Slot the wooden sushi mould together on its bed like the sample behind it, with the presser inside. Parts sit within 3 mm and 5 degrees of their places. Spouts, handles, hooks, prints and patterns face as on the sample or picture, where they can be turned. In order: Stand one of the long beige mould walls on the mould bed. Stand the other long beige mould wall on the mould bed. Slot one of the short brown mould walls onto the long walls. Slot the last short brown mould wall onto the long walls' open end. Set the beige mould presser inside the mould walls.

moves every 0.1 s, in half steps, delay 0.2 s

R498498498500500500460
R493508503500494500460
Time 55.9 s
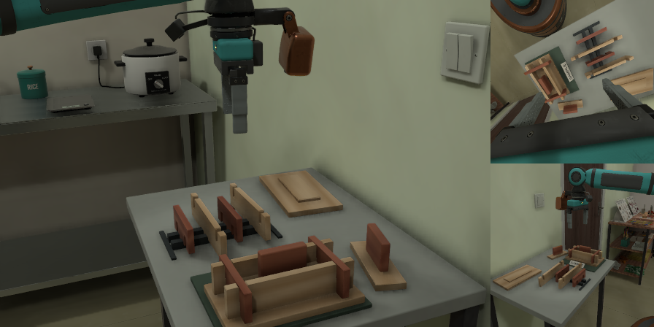C520 R492555447500600500483500599110

R488522510500482500460
R482542521500462500460
R477560530500442500475
R474570534500424500500
R472572534500414500500
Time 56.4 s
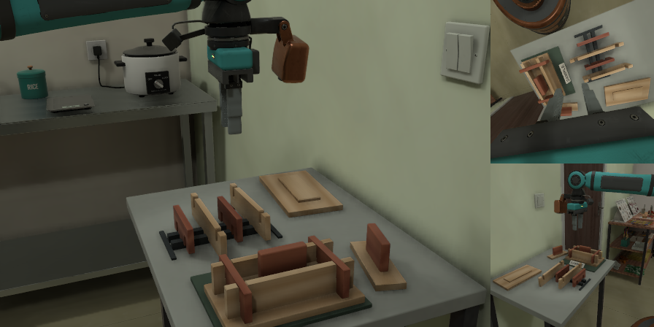C520 R490560449500600500470500595032

R473568534502410501500
R475566531502408501500
R475564532503408500500
R475562530502408499500
R474564531502410499500
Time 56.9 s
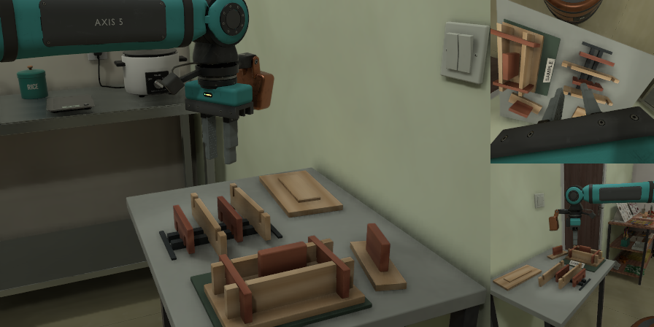C520 R485576457500600499417500556032

R476568531500410500500
R475572533500412502500
R475576533500416502500
R477568527500434500500
R483556520502456500500
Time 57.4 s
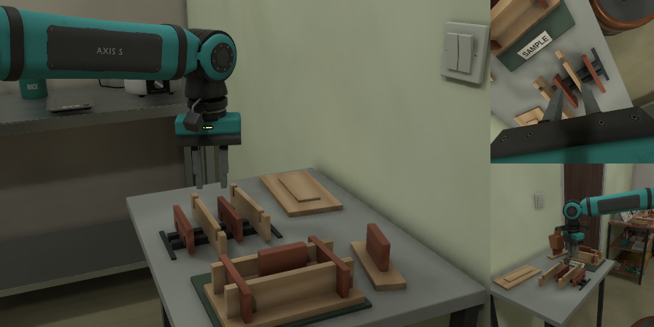C520 R480590464500600500400500497032

R489534510502478501500
R495516503
R497504501500498500500
hold
hold
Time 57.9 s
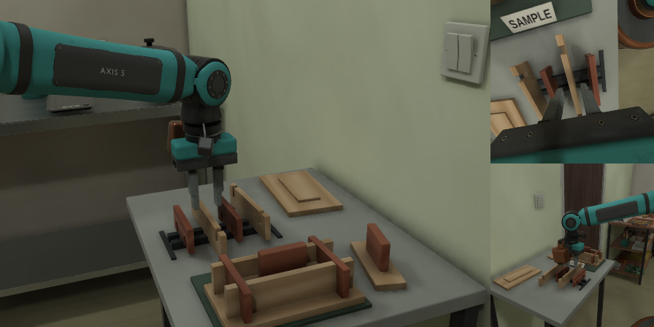C520 R477601468500600500407500464032

hold
hold
R497496497
R498494495
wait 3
R499510497
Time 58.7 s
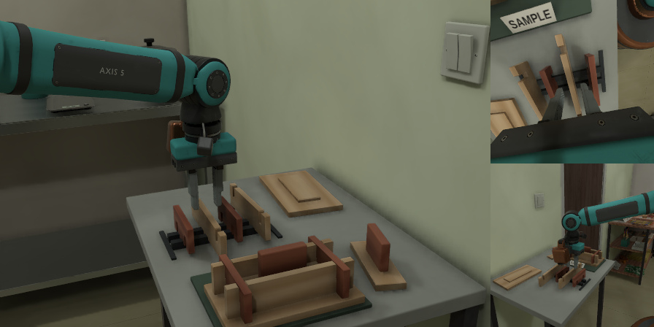C520 R477601468500600500407500464032

R497522497
R499536497
R499538497
R499538497
R499530497
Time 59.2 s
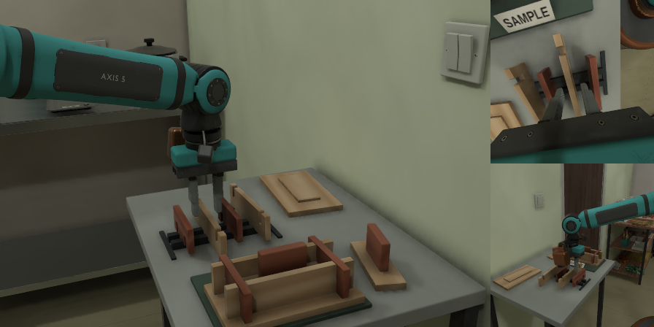C520 R477605468500600500407500465032

R498518499
R498506499
hold
hold
R499496497500500500468
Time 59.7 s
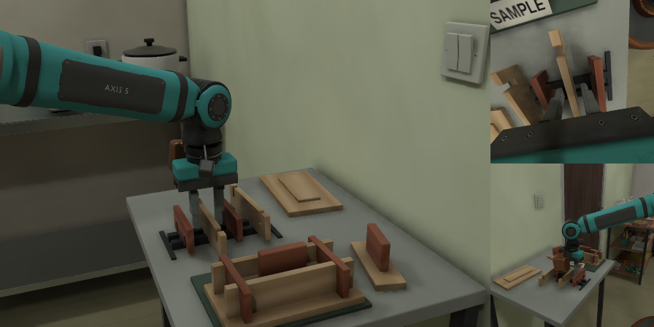C520 R477611468500600500407500465032

R499498497
hold
hold
R499494497
R498476499
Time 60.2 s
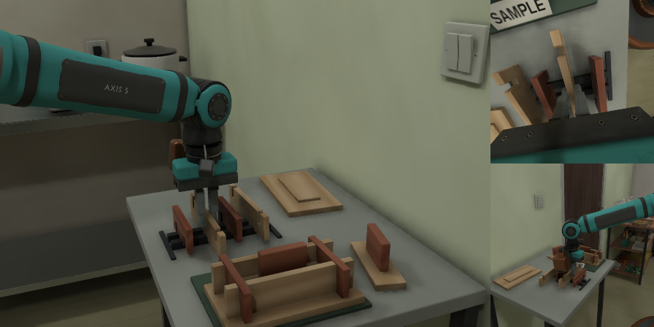C520 R477611468500600500407500465010

R503450503
R517416517
R538394534
R566400562
R590424583500502500500
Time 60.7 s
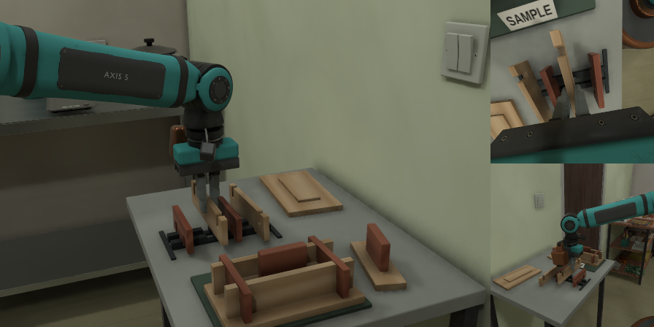C520 R479601470500600500407500464010

R607460601500506500500
R614488607
R616508608501508498500
R615520606501506498500
R614530605501508498500
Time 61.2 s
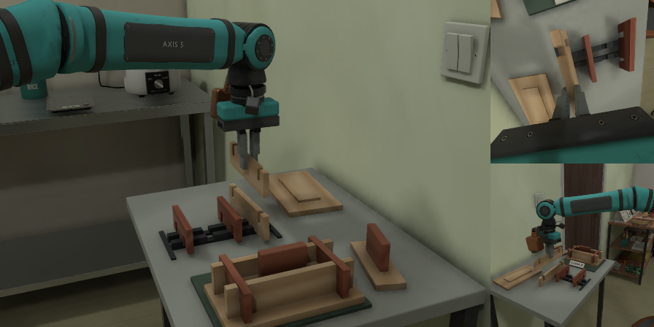C520 R500590490499600499406499467010

R613536604501506498500
R607542599501506498500
R596546590502504499500
R569544564
R541538539502502499500
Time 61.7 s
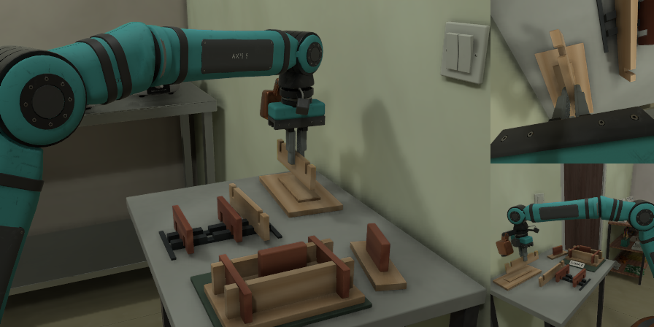C520 R522596511500600499404500472010

R517520515
hold
R501500498500500500500
R499498498
hold
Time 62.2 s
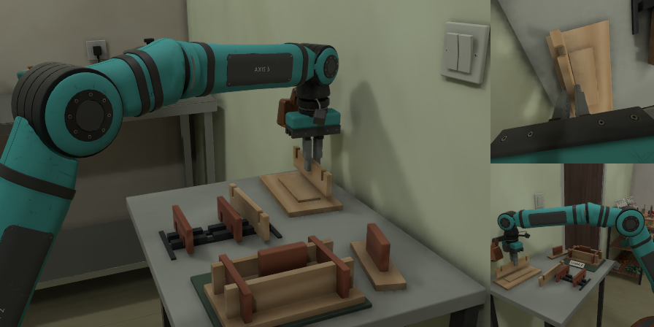C520 R532604520500600500404500473010

R498498499
R499508498
R499518498
R501524498
R501522498
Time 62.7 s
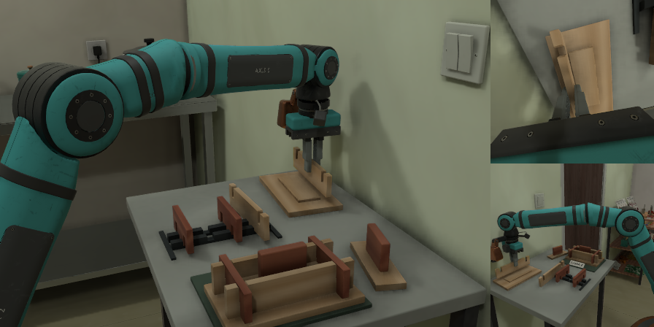C520 R532605520500600500404500473010

hold
R497504497
hold
hold
hold
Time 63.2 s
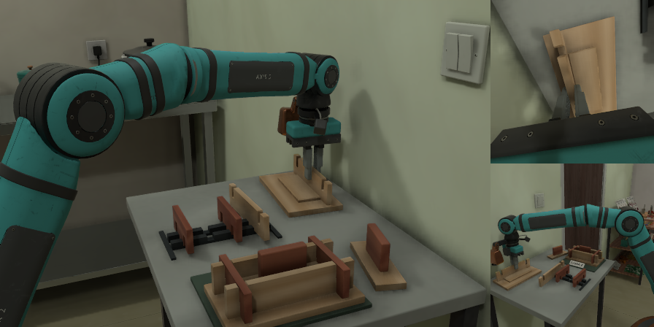C520 R533609520500600500404500473010

R499498498500500500522
hold
hold
hold
R499492498
R497472497
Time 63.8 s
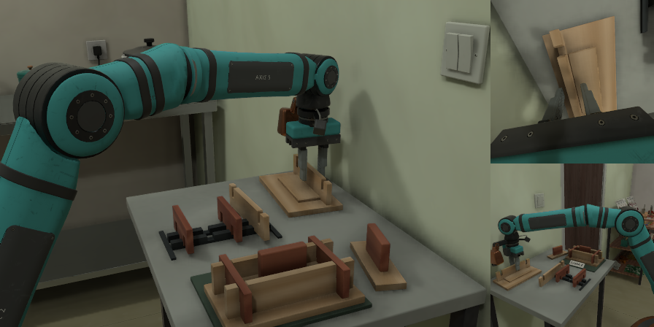C520 R532609520500600500404500473032

R493448494
R477414477
R457398455
R427412426500496500500
R404448403500494500500
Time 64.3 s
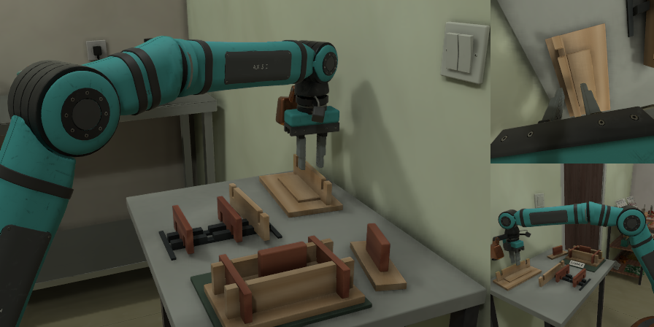C520 R531602519500600500404500473032

R390492388500490500500
R388520385500490500500
R392538391500490500500
R402542400499492502500
R425540423499494502500
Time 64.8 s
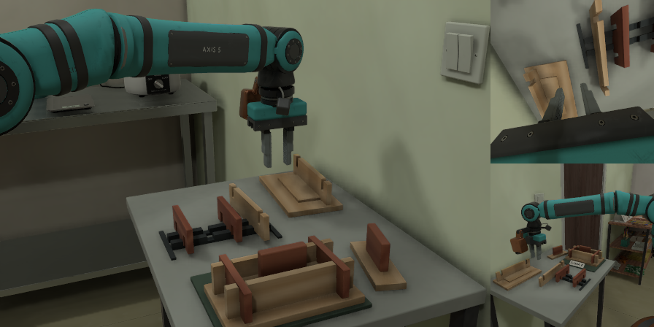C520 R509594497501600500405501468032

R453532449
R477520476
R491506490500500500500
R495498496
hold
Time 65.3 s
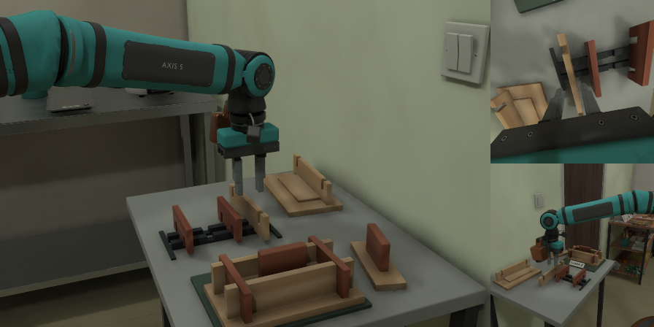C520 R497602484500600500407500465032

hold
R498516499
R496536499
R496552499
R497550497
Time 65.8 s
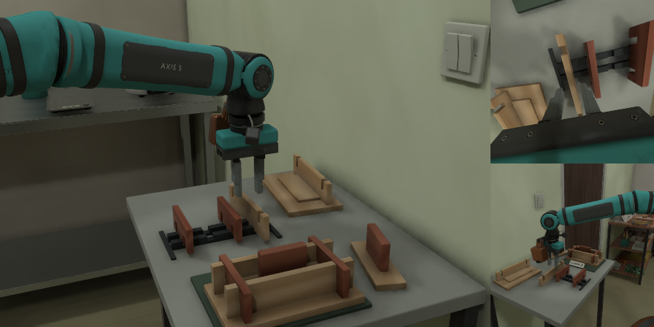C520 R496603484500600500406500465032

R499532497
hold
hold
hold
R498496499500500500468
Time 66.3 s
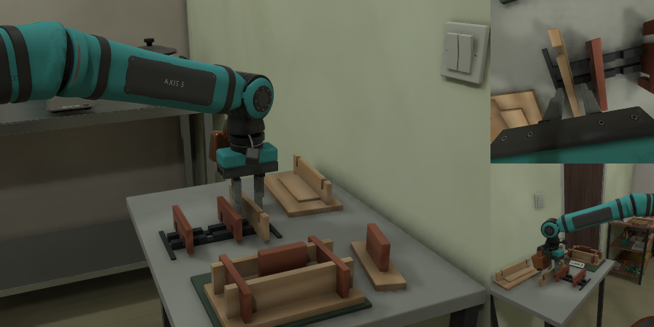C520 R496611484500600500406500465032

hold
hold
hold
R499494497
R501478498
R504460506
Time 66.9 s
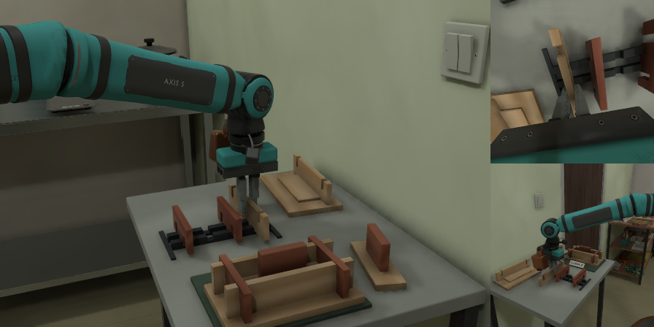C520 R496611484500600500406500465010

R523448534502502501500
R544452570504506501500
R564466601504510501500
R574482617504510501500
R574494615506510500500
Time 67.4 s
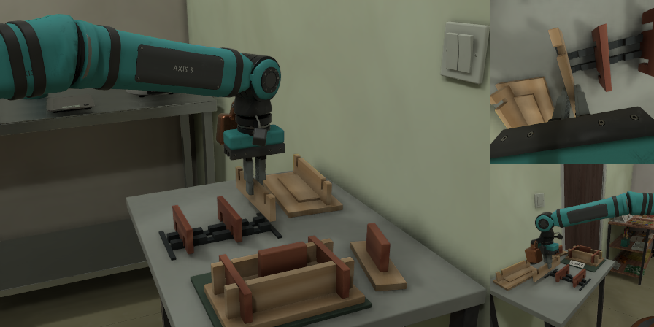C520 R501603492499600501406500466010

R567502604506508500500
R549508576504506499500
R529512549
R514508523
hold
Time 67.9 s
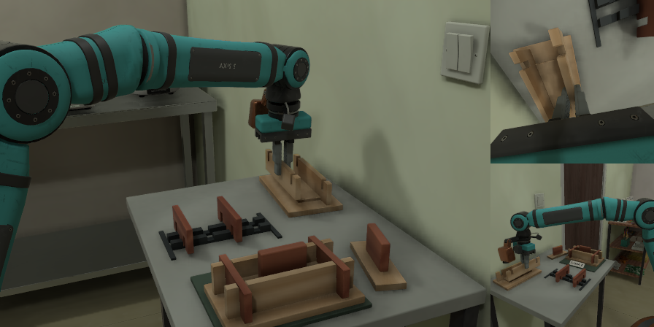C520 R516603514499600504404500473010

hold
hold
R498510499502500501500
R498520499
R500526500
R501522498
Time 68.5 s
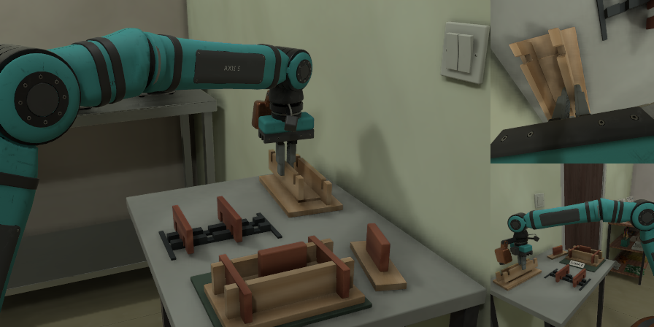C520 R517604516499600504404500473010

R499512498
hold
hold
hold
R498498499500500500522
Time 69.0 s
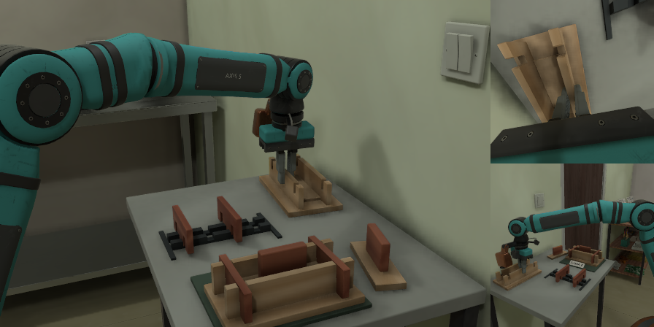C520 R517609516499600505404500473010

hold
hold
hold
R499492498
R499478496
R496458493
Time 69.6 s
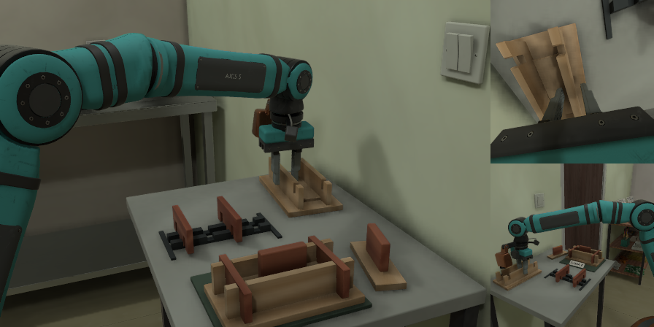C520 R517610516499600505404500473032

R488426484500498500500
R478406469498496499500
R457406442498494499500
R437424416496492499500
R423458397496492499500
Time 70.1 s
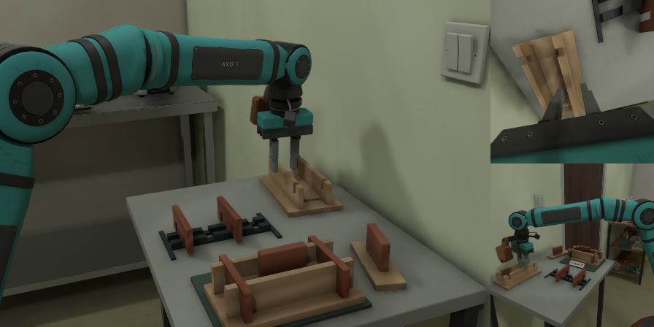C520 R516599514499600504404500472032

R417488387496492499500
R416514385496492499500
R419526387496492499500
R424536398
R435542411498496499500
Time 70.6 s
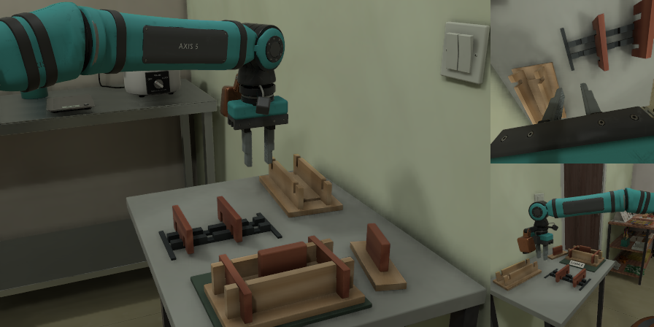C520 R500591493500600502406500466032

R454540437
R473534464
R489520485
R496508494
hold
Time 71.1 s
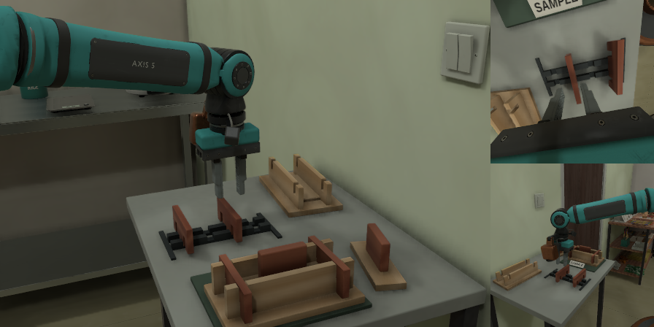C520 R488599476500600501407501463032

hold
hold
R499518497
R497538497
R497552497
R496548499
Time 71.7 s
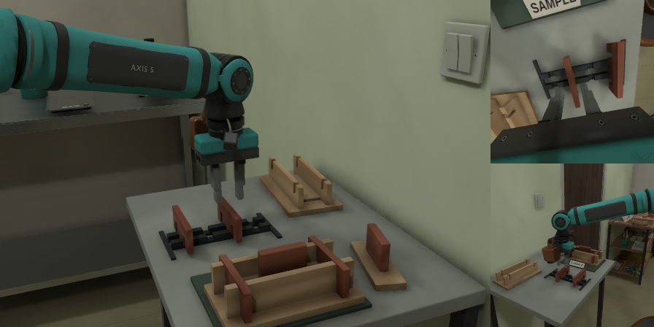C520 R487602475500600501407500463032

R498532499
hold
R499502497500500500500
hold
R499496497
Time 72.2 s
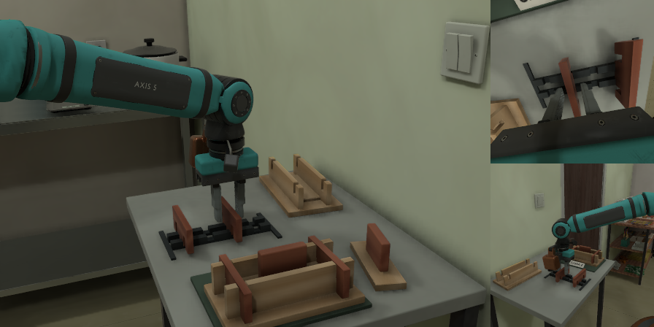C520 R487611476500600500407500463032

R499496497500500500468
hold
hold
hold
R498494499
R498474499
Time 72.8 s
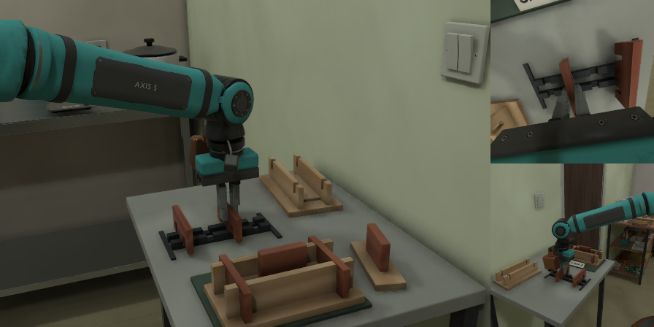C520 R487611475500600500407500463010

R502452505500496500500
R518432535501478498500
R536428571501458498500
R552440599502438496500
R557454610502426496500
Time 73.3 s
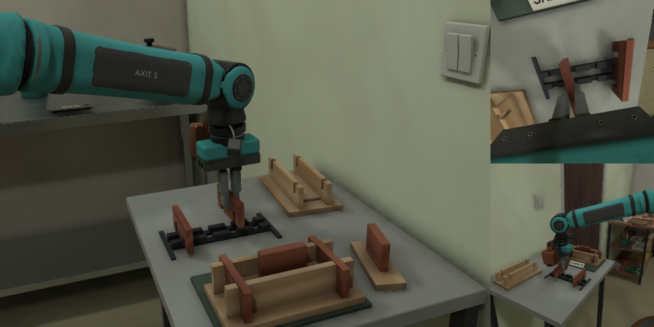C520 R489603479501600501410501457010

R556466611504418498500
R556472610505414497500
R556478609506414497500
R555482608505414497500
R555484611505414497500
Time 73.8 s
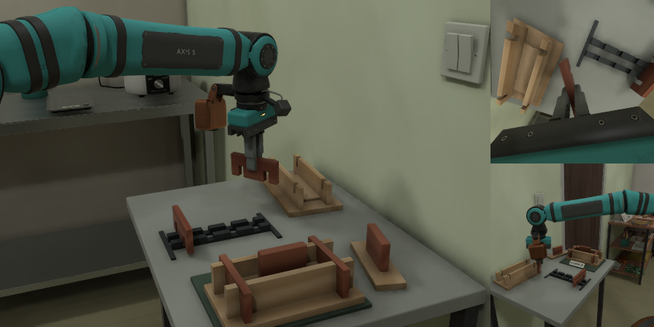C520 R500595500501600503443503418010

R555488612506416498500
R557494615506422499500
R555500610506432500500
R542512586504452500500
R526518554502472500500
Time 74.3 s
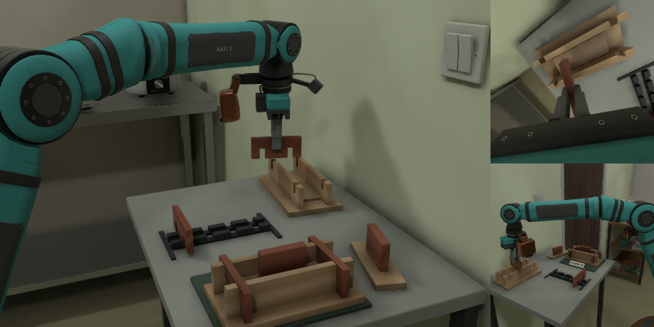C520 R514592528499600507510507401010

R511514523502488498500
hold
R500498500
R499498498500500500500
hold
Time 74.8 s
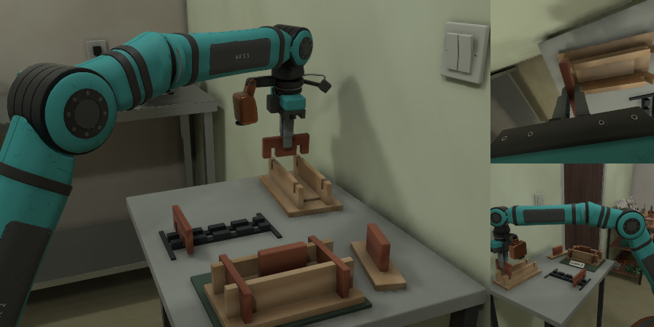C520 R519595538498600508527509404010

R499498498
R501500498
R501506498
R501510498499500502500
R501510498
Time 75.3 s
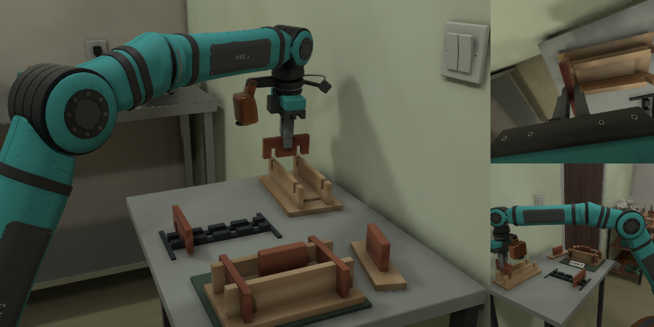C520 R519596538498600508527509404010

R499510498
R499510498
R499510498
R499512498
R498512499
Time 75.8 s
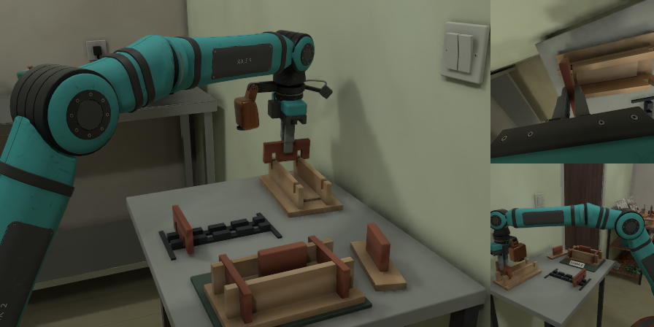C520 R519599538497600508527509404010

R498512499
R498510499
R499512498
R499512498
R497512497496500499500
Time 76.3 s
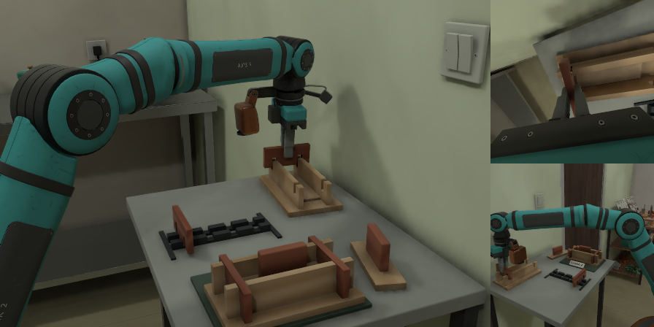C520 R519602538497600508527508404010

R497512497490502497500
R499510498488502497500
R499510498488500497500
R499512498492500498500
R499512498494500498500
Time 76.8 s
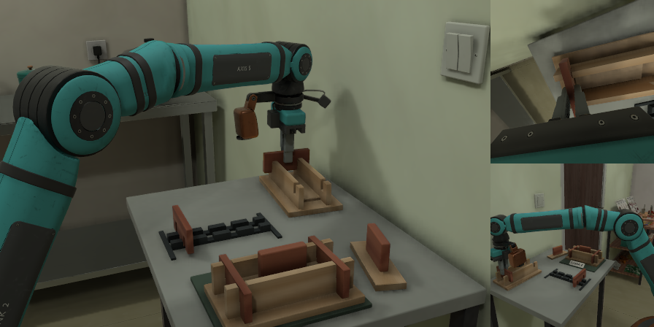C520 R519605538498600503526503404010

R499512498
R498510499
R498512499
R498512499
R499510498
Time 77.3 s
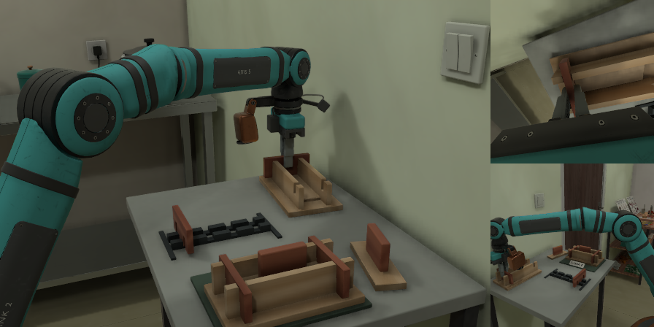C520 R519608538499600499526500404010

hold
hold
hold
hold
hold
R499496498500500500500
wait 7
R499496498500500500522
hold
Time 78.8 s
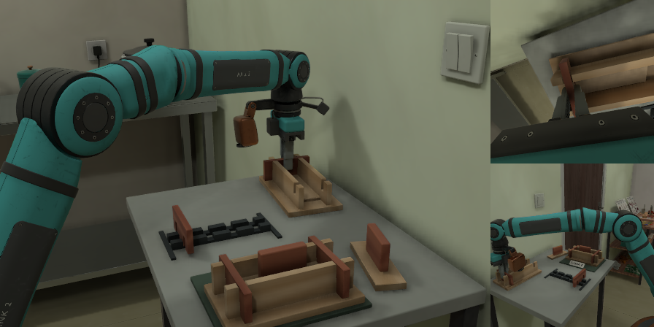C520 R519609538500600500527500404010

hold
hold
R499492498
R499476498
R495452495
R488418484500506500500
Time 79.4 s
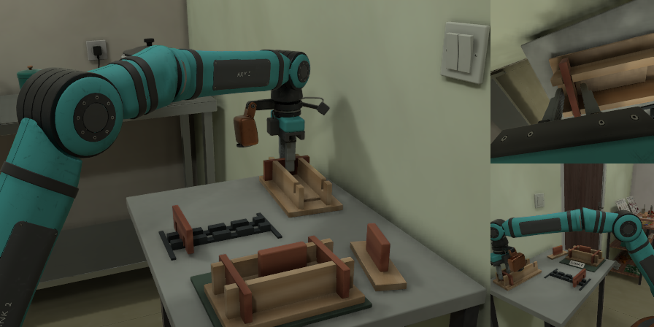C520 R519609538500600500527500404032

R474400466500516500500
R451410435500532500500
R432440408500546500500
R419468389500558500500
R416486386500564500500
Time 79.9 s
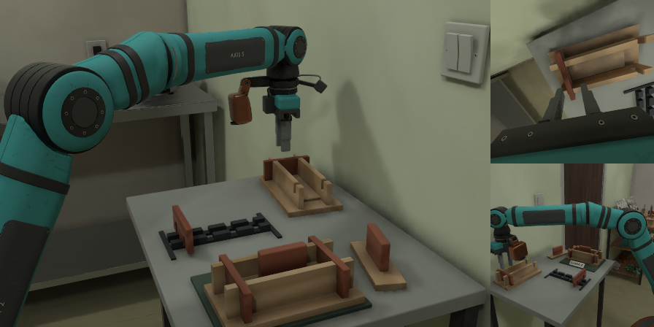C520 R516594533500600500518500402032

R418500389500568500500
R418506391500572500500
R420510391500574500500
R420512393501574502500
R420516394501574502500
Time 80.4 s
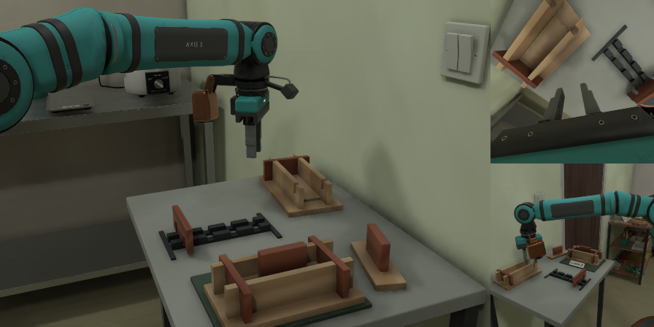C520 R498591509500600500470500405032

R420516392501572502500
R417518390500570500500
R418518387500564500500
R419522392499556502500
R427524401500546500500
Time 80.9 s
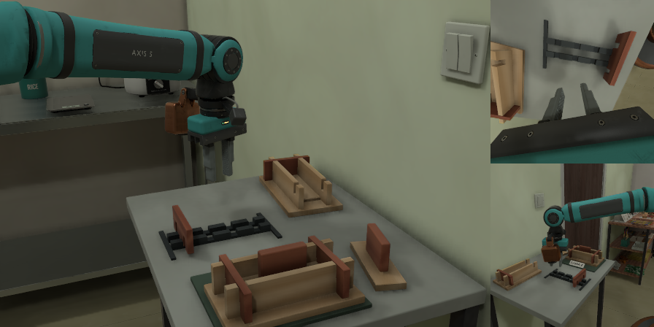C520 R482595488500600501427500431032

R444524424500532500500
R463518449500518500500
R482510475
R491504490
R497500497
